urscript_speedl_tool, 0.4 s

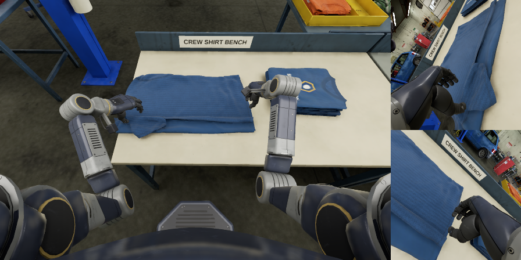R 240 578 470, -1 100 0, -9 0 100, 25, tips 15 26 124, 21 67 125, 4 67 125, -12 67 122, -28 69 109. L -265 588 408, -4 98 18, -68 11 -72, 55, tips 15 -12 124, 21 -82 125, 4 -81 125, -13 -82 122, -28 -84 109. Base. Head 0 60. Camera 685, 0 87 50, 100 0 0

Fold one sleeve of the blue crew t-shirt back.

speedl(in_tool([0.000, 0.000, 0.000, 0.00, 0.00, 0.00]), a=5) # right
rq_move(188) # right
set_thumb([0.000, 0.000, 0.000]) # right
set_index([0.000, 0.000, 0.000]) # right
set_middle([0.000, 0.000, 0.000]) # right
set_ring([0.000, 0.000, 0.000]) # right
set_little([0.000, 0.000, 0.000]) # right
speedl(in_tool([0.042, 0.024, 0.008, 0.12, -0.08, 0.54]), a=5) # left
rq_move(111) # left
set_thumb([0.000, 0.000, 0.000]) # left
set_index([0.000, 0.000, 0.000]) # left
set_middle([0.000, 0.000, 0.000]) # left
set_ring([0.000, 0.000, 0.000]) # left
set_little([0.000, 0.000, 0.000]) # left
set_base([0.000, 0.000, 0.000])
set_head([0.00, 0.00])
